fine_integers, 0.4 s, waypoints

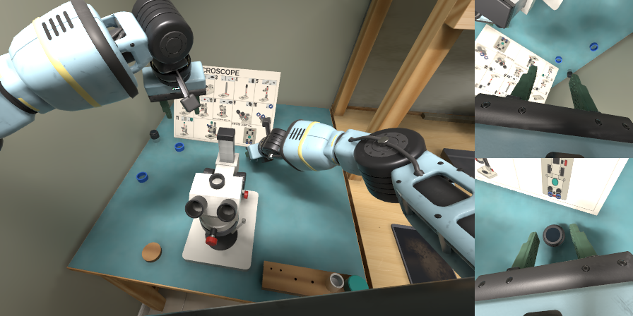R 713 -134 50, 62 17 -77, 27 -96 0, 52. L 583 77 344, 36 5 -93, -15 99 0, 54. Base. Head -6 47. Camera 135 -8 647, 68 -7 -73, -10 -99 0
71290,-13427,4978,-28432,-3842,-10300,5158,58279,7717,34353,-2158,27645,365,5415,0,0,0,-1002,8200

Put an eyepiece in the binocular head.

71906,-13286,4077,-28445,-3832,-10319,5158,58270,7695,34353,-2155,27646,362,5415,14,-7,-3,-1000,8200
